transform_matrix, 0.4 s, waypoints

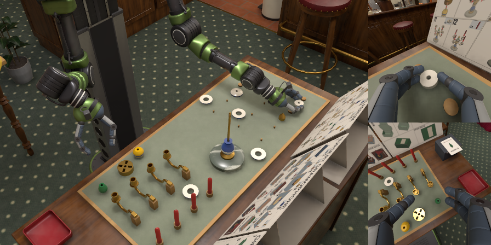R 446 -396 239, 53 -23 -82, -40 -92 0, 60, tips 0 -39 145, 12 38 147, -12 38 147. L 700 396 32, 48 74 -46, 76 -62 -19, 29, tips 0 24 145, 12 -19 145, -12 -25 147. Base. Camera 1182 -725 1112, -50 48 -72, 72 70 -4
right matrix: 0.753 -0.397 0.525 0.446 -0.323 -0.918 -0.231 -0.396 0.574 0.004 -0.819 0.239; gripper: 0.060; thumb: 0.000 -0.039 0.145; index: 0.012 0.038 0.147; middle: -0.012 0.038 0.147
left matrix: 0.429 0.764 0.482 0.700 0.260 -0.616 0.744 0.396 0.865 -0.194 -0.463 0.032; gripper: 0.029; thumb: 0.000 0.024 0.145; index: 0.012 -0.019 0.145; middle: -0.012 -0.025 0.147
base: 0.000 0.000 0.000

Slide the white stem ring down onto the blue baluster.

right matrix: 0.752 -0.397 0.527 0.446 -0.322 -0.918 -0.232 -0.396 0.575 0.005 -0.818 0.239
left matrix: 0.437 0.734 0.519 0.701 0.233 -0.650 0.723 0.360 0.869 -0.195 -0.456 0.086; gripper: 0.016; thumb: 0.000 0.023 0.145; index: 0.012 -0.022 0.146; middle: -0.012 -0.020 0.146
